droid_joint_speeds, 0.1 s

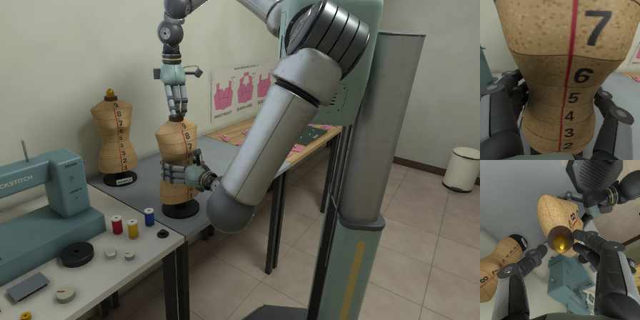R joints 126 36 -125 121 -65 18 53, 456 -187 383, -1 0 -100, -46 89 0, 41, tips 0 -30 145, 23 28 147, 0 29 147, -23 103 129. L joints 27 13 -104 84 54 -8 123, 442 -181 186, 74 -67 -4, -67 -74 0, 100, tips 0 62 145, 23 -60 147, 0 -55 148, -23 -60 147. Torso joints 861. Base. Camera 183 822 674, 4 -91 -41, -100 -7 5

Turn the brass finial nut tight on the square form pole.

[0.04, -0.05, -0.05, 0.01, 0.06, 0.02, -1.58, 0.68, 0.000, 0.000, 0.000, 0.000, 0.000, 0.000, 0.000, 0.000, 0.000, 0.000, 0.000, 0.000, 0.00, 0.00, 0.00, 0.00, 0.00, 0.00, 0.00, 0.32, 0.000, 0.000, 0.000, 0.000, 0.000, 0.000, 0.000, 0.000, 0.000, 0.000, 0.000, 0.000, 0.000, 0.000, 0.000, 0.00]
